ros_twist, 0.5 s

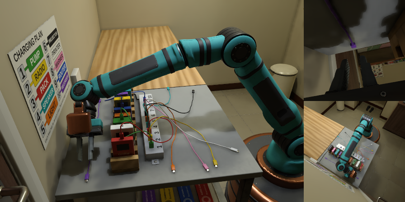R 956 205 853, 0 81 -58, -100 0 0, 22. Base. Camera 774 773 1399, -6 -85 -53, -99 10 -4

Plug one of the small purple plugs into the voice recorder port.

twist: {linear: {x: -0.001, y: 0.017, z: -0.012}, angular: {x: 0.00, y: 0.00, z: 0.00}}
gripper: {position: 0.022}
cmd_vel: {linear: {x: 0.000, y: 0.000}, angular: {z: 0.000}}
